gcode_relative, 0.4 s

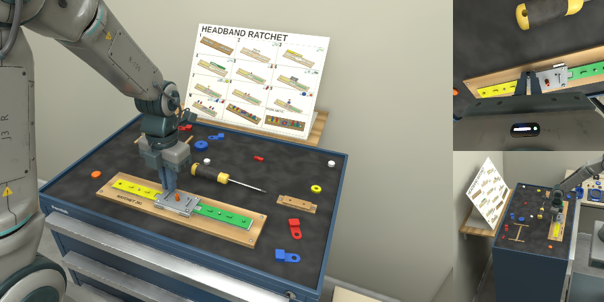R 431 4 37, 0 0 -100, -13 -99 0, 7. Base. Camera -39 -368 538, 74 35 -57, 43 -90 0

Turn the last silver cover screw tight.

G91 G1 X-0.6 Y1.8 Z0.0 A0.0 B0.0 C17.2 S17.3
